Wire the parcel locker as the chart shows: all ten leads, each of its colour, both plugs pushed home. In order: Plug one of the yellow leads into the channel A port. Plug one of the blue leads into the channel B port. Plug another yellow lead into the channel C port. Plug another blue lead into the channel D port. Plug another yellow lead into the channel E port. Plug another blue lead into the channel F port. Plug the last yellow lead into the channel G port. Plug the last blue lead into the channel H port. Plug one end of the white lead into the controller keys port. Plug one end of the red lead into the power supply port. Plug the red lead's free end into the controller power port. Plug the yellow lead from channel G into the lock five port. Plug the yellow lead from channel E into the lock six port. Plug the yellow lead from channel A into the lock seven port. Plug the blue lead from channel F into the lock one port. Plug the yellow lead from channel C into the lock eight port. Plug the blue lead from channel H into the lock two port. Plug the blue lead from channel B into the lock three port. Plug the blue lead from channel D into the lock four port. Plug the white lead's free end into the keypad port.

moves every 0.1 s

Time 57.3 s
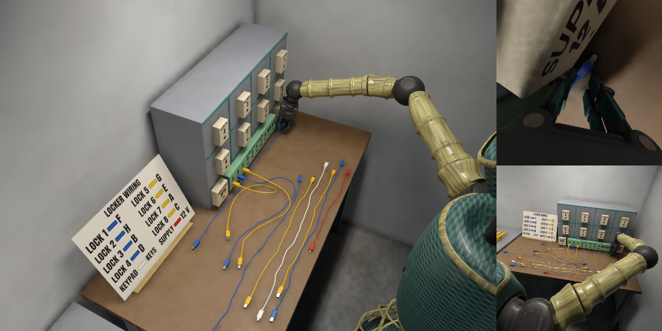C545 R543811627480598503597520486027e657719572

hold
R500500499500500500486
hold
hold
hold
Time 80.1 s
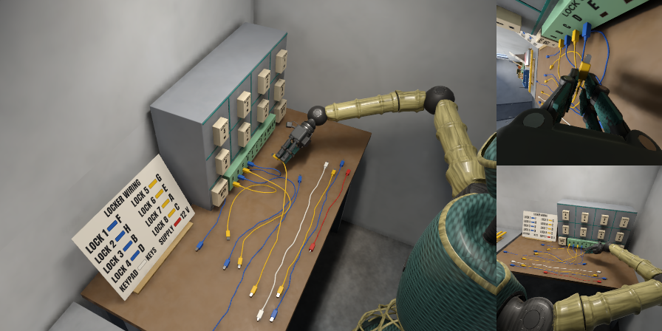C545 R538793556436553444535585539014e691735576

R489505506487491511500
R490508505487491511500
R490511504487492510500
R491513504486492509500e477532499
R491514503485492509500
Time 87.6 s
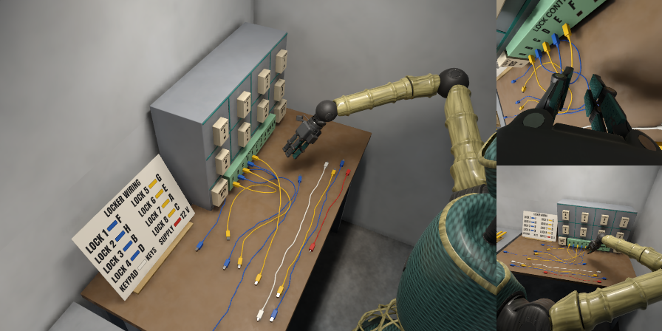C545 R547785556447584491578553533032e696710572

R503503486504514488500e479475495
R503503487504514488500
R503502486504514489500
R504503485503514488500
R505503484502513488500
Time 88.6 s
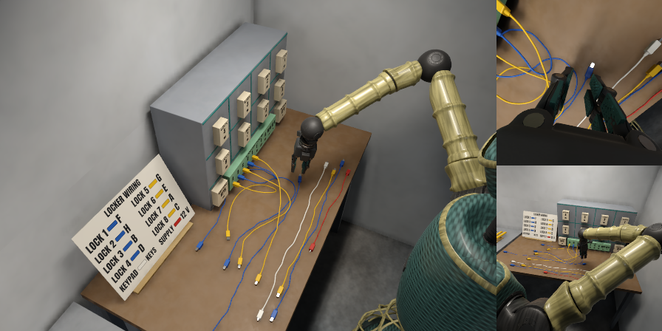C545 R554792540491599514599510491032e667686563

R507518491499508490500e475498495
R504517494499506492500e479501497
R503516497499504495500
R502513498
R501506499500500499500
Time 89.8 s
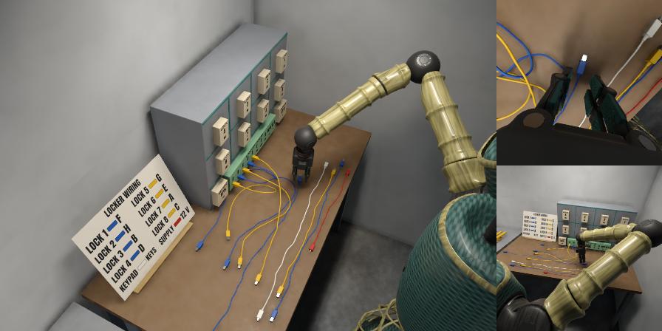C545 R557801538503599513599500483032e657687561

R500518501496500501500
R500520502495500501500e501517508
R499516501495500501500e503516508
R500512499e501511505
R500508499e499505502
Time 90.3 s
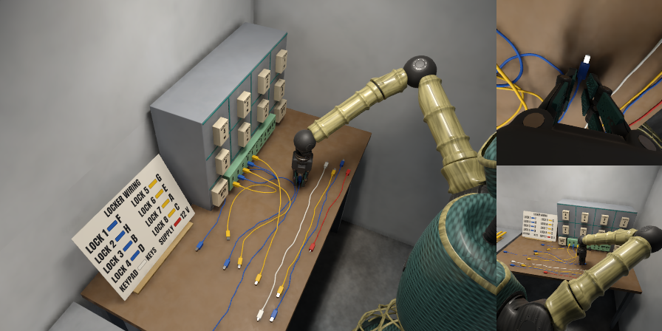C545 R557810538501600505599500483021e657694564

R500506499
R500503500
hold
hold
R499500499500500500479
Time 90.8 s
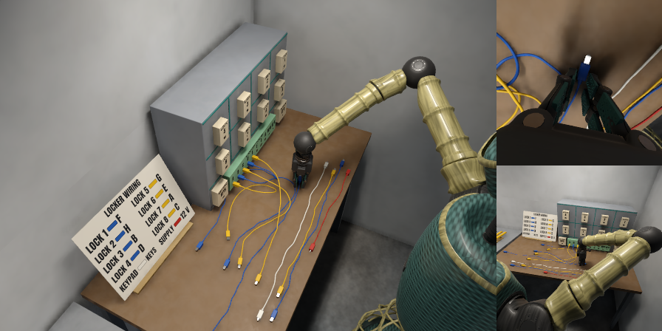C545 R557811538501600505599500483021e656694565

hold
hold
R500499500
hold
hold
hold
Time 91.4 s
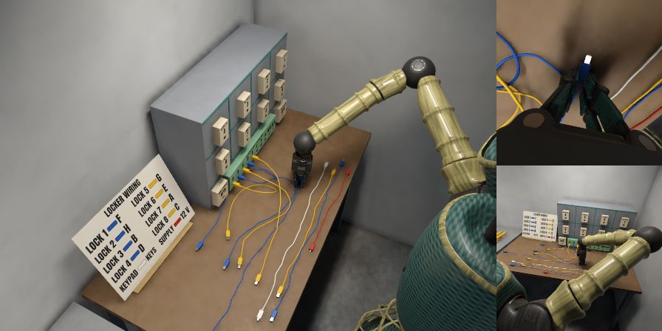C545 R556811538501600505599500483014e656694565

R500486500500498501500
R500473500500496502500
R499470502501492504500e520494501
R497475504501486507500
R495481508501484509500
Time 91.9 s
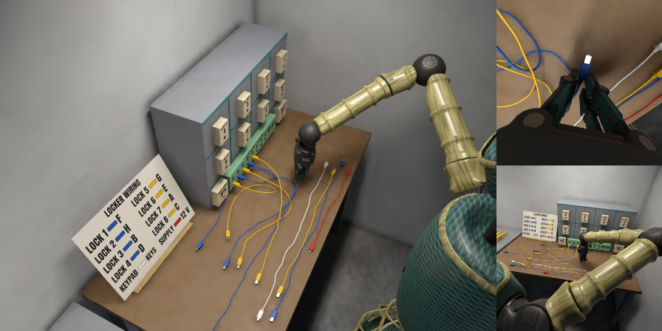C545 R556799540492600506600508499014e665692565

R493485512501484510500
R492489513500485510500
R491492513499485511500
R492494513498485511500e526521509
R493495513497486512500e526525509
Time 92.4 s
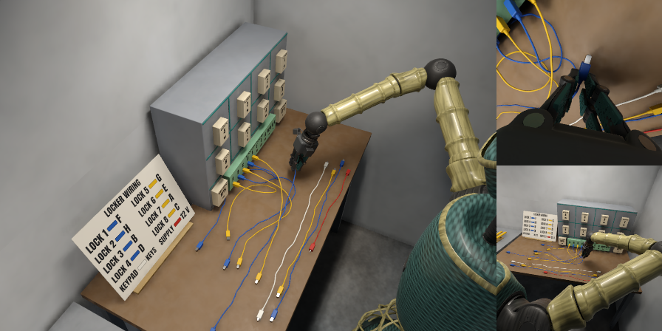C545 R551794547472596498592528527014e678699569

R492496513497486512500e526526509
R492496512496486513500e523524507
R492497512495487513500e522527507
R492497512494488513500
R493498512493488513500
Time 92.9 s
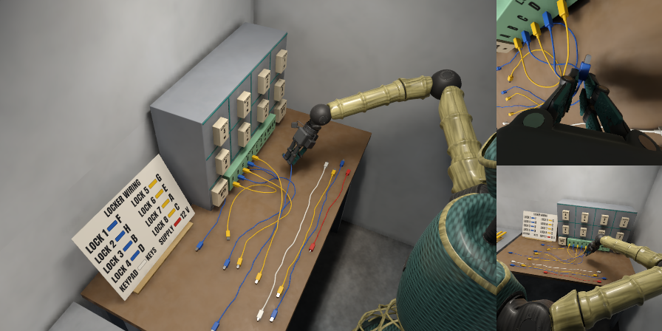C545 R547792554453586480574551544014e690713573

R493499511492488513500
R493499510491489513500
R492499511491490513500
R492499511490490512500
R493500511489490512500
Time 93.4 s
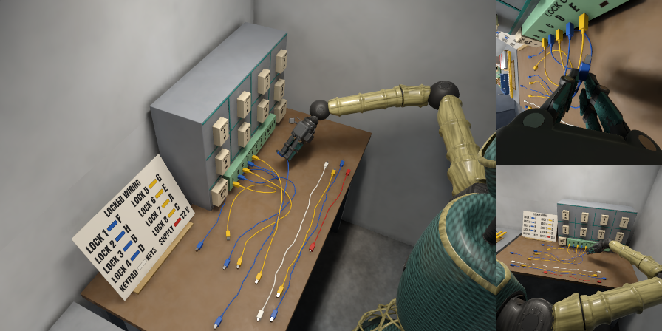C545 R543792560441568456550573546014e694727575

R493501510489491512500
R493503510488491512500
R492504510487491512500
R492506509487492511500
R493509508487492511500
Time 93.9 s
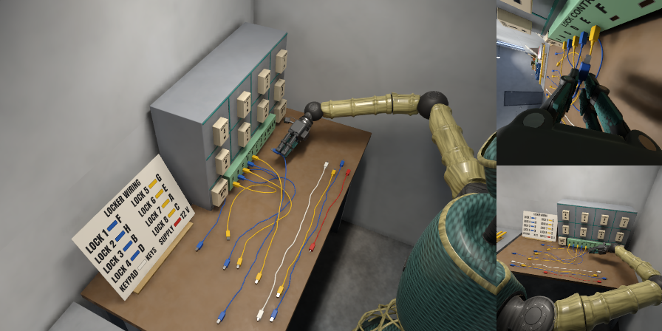C545 R539794566439542433525591534014e689740577

R494511506486492510500
R494513505485493510500e478531500
R493514504485494509500
R492514505486494509500
R490512505487495508500
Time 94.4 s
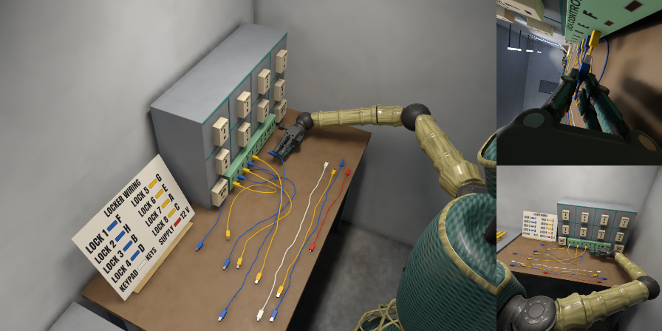C545 R535801570443511418505599510014e676755576

R487511506490496505500
R485508507493497503500
R484505506
R487503504499500500500
R492500502
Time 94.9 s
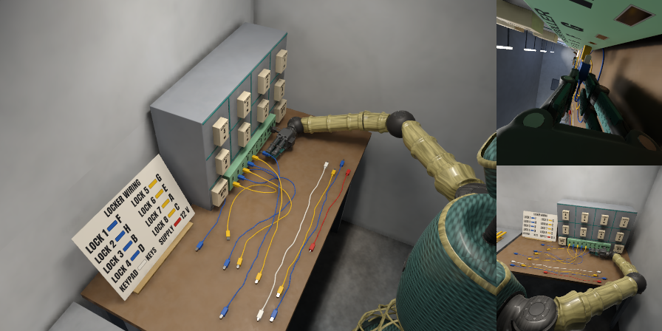C545 R528805574446501416501600501014e662762574

hold
hold
hold
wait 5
R495500501
R490500503500501501500
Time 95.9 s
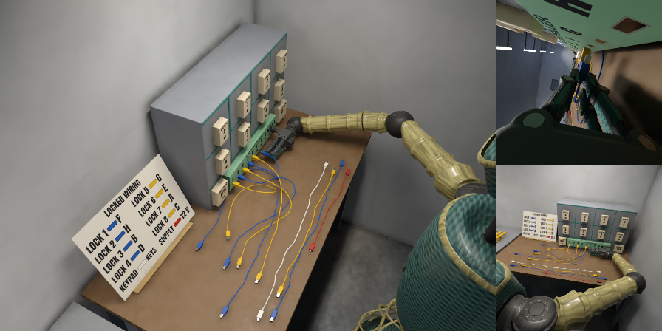C545 R527805574446502416501600501014e660762574

R489500503
R492500503
R496499501
hold
hold
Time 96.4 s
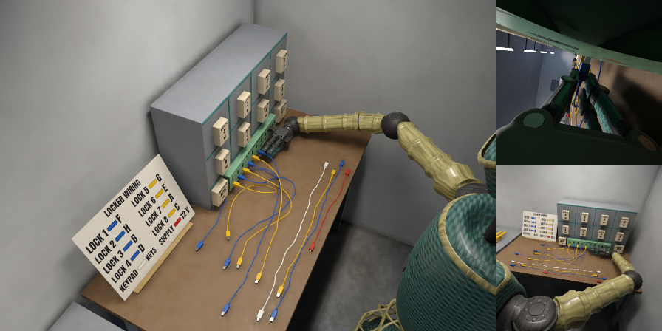C545 R524805575445501416500600501014e656763573

R496500502
R494500504
R492500504
R492499505
hold
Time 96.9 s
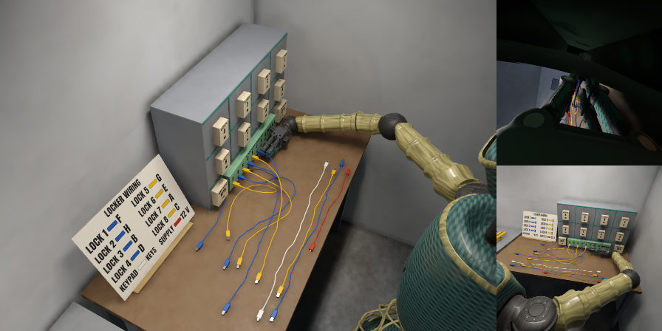C545 R522805577446501416501600501014e653764572

hold
R496500502
hold
hold
R498500501
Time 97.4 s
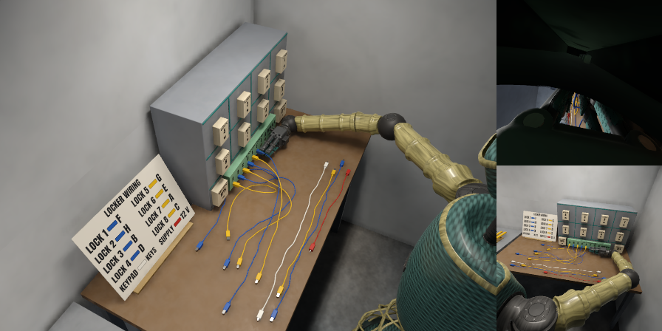C545 R522805577446501416500600501014e652764572

R500500499
R501500499
hold
hold
R500499499500500499518
hold
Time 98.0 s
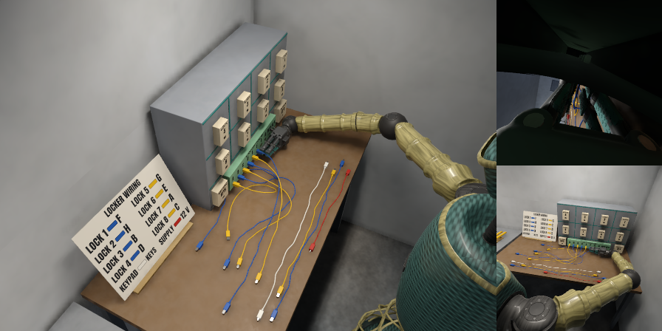C545 R522805577445501416501600501016e654763573

hold
hold
hold
hold
R506499508
R512496516
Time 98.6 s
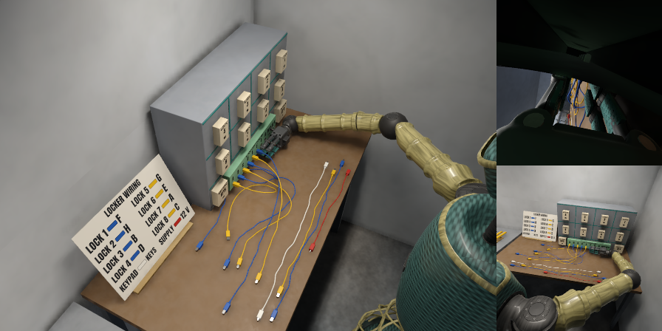C545 R523805578445501416501600501032e654763573

R517487519502502499500e517494504
R517476517504504498500
R516469509507508496500
R512468499510511494500
R513471493511512493500
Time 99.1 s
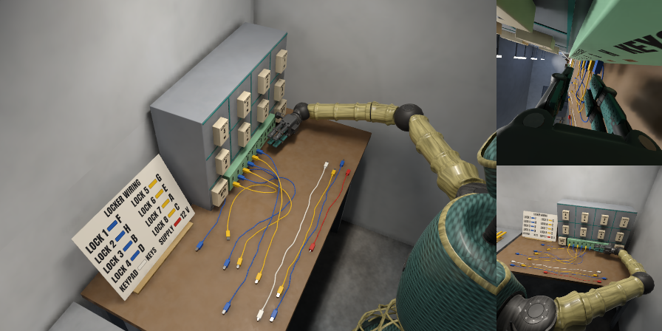C545 R531793585436513424507599510032e671753576

R515477491511513492500
R518486490510513491500
R520492488510513491500
R520495487510513491500
R520497487509512490500
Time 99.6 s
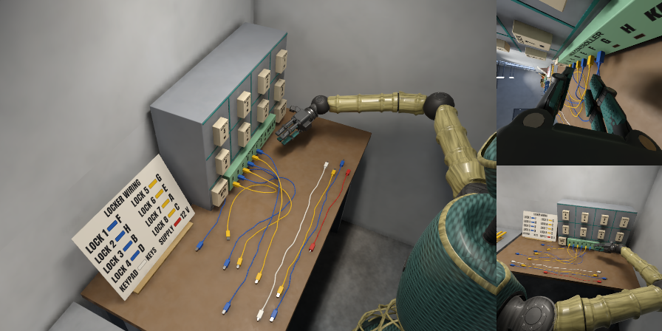C545 R541785579424537446527593525032e697740576

R519498488508512489500
R518499489508513489500
R518499488507512489500e524487494
R518499488507512489500e521489494
R517501489506512488500e516489495
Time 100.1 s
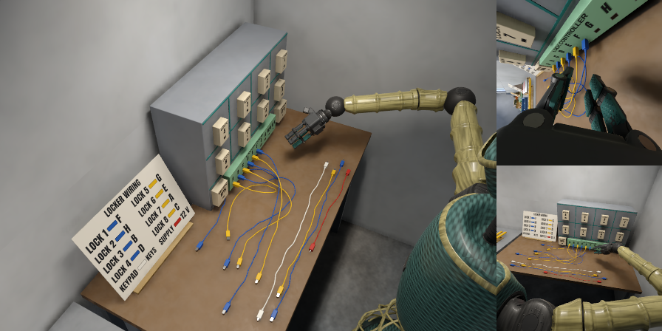C545 R551785573424558472551581528032e713732573

R517500489506513488500
R517501489505513487500
R517501489504513487500
R517501489504513487500
R517501489504513486500
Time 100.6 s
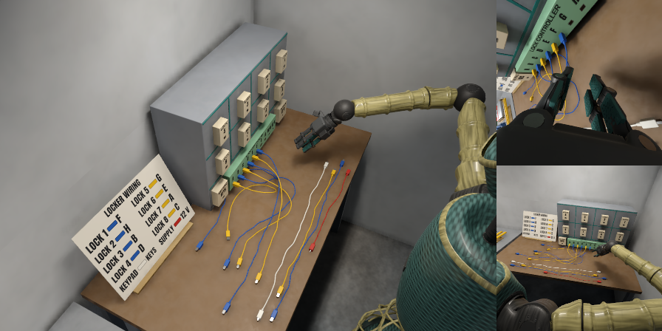C545 R561785567434575495573565519032e718726571

R517502488503512486500
R517502488502512486500
R519502489501513486500
R519502488500513486500
R519502487500513486500
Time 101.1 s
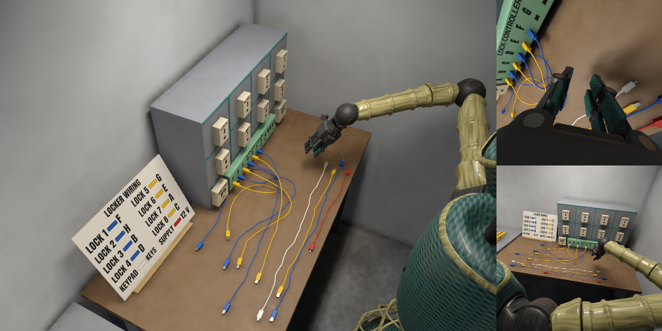C545 R571786561455589511589545501032e715720571

R519503487500513485500
R521504486499513485500
R522504486498513486500
R523505485497513486500e486489500
R523507484496512486500e488493501
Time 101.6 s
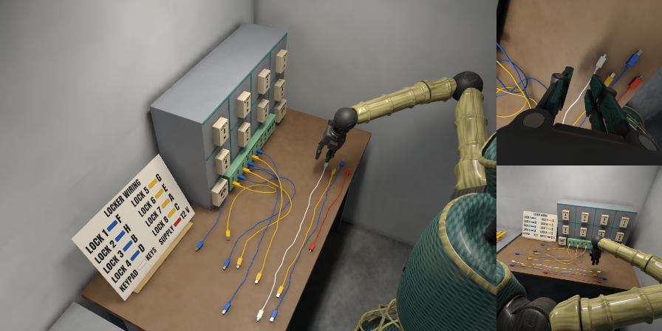C545 R583788554482597518595522477032e709713570

R522512485496511487500
R519515487496511488500
R515518490496509490500
R510520493497507493500
R506518496498504495500
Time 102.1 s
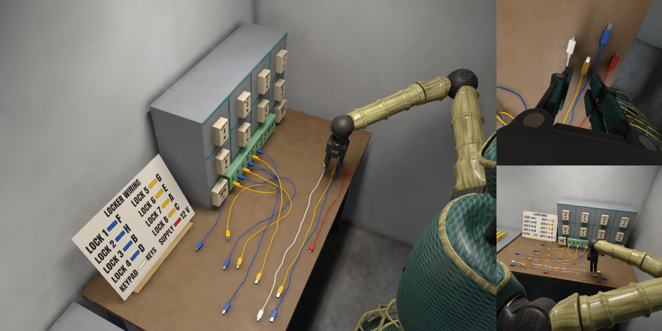C545 R592797548503599513591503459032e703711571

R504513497498502497500
R502507498
R501502499500500500500
hold
hold
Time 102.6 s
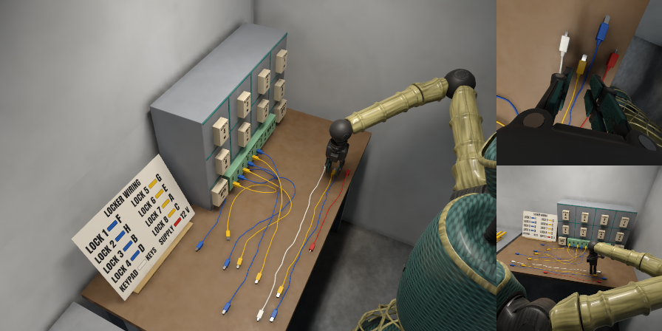C545 R593801548506599511591500458032e702711571

R500499500
hold
hold
hold
R499509500498500501489
R499518501496500502500
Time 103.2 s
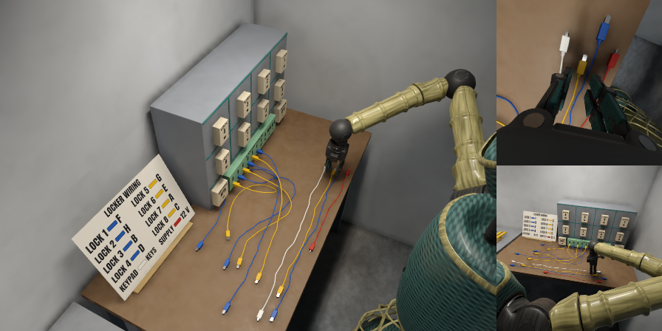C545 R593802548505599510591500458027e702712571

R500519501496500502500
R500516501496501502500e505512502
R500512500
R500509499
R500505499
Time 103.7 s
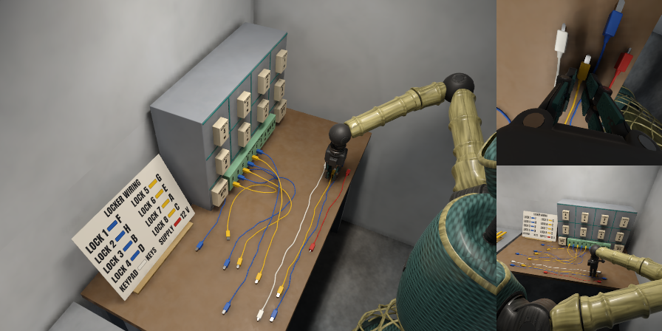C545 R593810548503600505590499457021e703716572

R500502500
R500501500
hold
hold
R500499499500500500479
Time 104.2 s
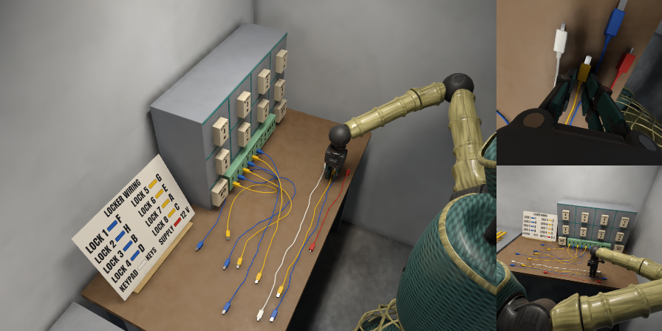C545 R593811549503600505590500457021e703716572

hold
hold
hold
hold
hold
R499485500500498501500
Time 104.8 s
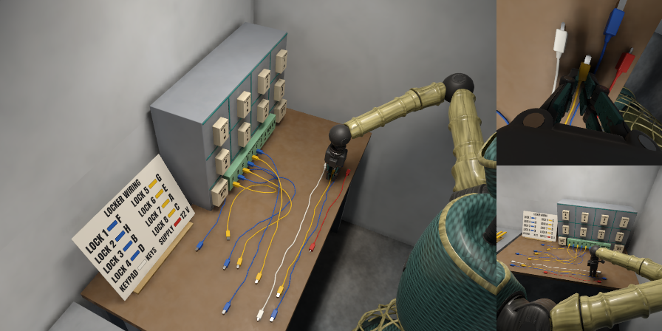C545 R593811548503600505590500457014e703716572

R498471501501496502500
R494468503502491503500
R488473506503485505500
R483481510503483507500e506502499
R482488512503483508500e506506500
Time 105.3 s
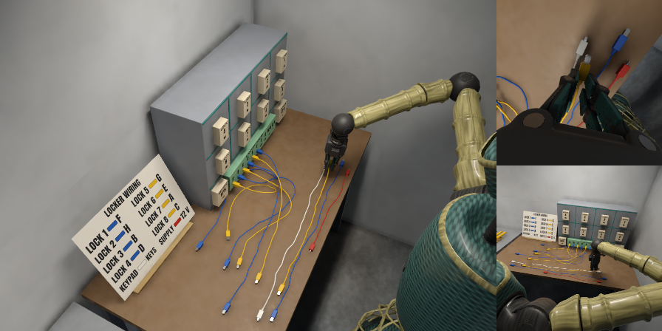C545 R588797551493599508597508477014e707715571

R482492512502483509500e506507500
R481494511501484510500e508508500
R482495510501484510500e508509500
R482495510501484511500
R482496510500485511500
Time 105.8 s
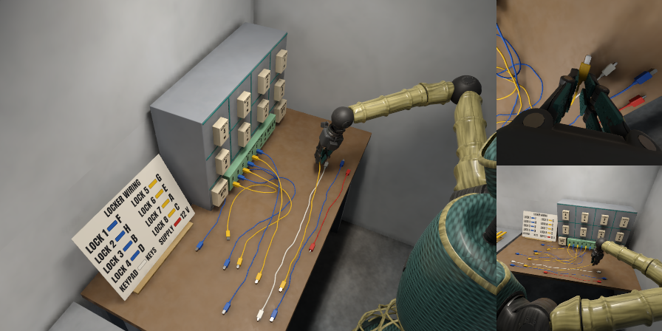C545 R578794558474596505596526508014e711718571

R483497510499485512500
R484497510498485512500
R484497509497485512500
R484498509497486513500
R484499508496487513500
